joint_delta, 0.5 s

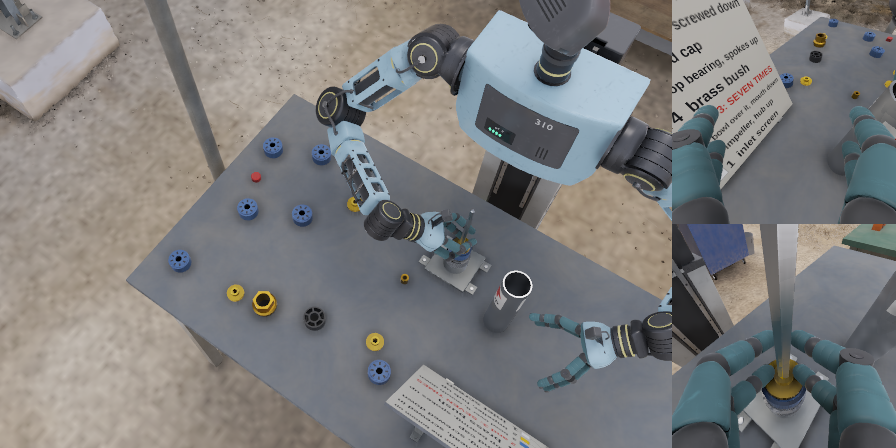R joints 26 41 -55 113 102 -75 13, 257 -3 141, -52 69 -50, 80 60 0, 10, tips 19 -14 131, 19 13 130, -19 16 131, -19 -17 131. L joints -22 42 24 124 94 -67 40, 425 253 222, 48 -72 -50, -83 -56 0, 112, tips 19 66 131, 19 -66 131, -19 -66 131, -19 66 131. Torso joints 758. Base. Camera 923 154 1477, -35 -28 -89, -58 82 -3

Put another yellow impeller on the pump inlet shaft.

R500501500500500500499569t500464501i500537501m500533500r500467500 Lr500500500 B500500500
